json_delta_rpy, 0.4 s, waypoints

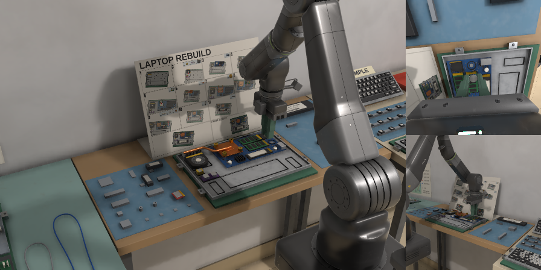R 540 -95 59, 0 1 -100, -100 0 0, 18. Base. Camera -507 653 835, 76 -38 -52, -45 -89 -1

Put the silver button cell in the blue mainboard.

{"arm": {"position": {"x": 2.9, "y": -21.6, "z": -21.9}, "rotation": {"roll": -0.4, "pitch": 0.0, "yaw": 0.0}, "grip": 0.00}, "base": {"forward": -0.1, "left": 0.0, "turn_left": 0.0}}
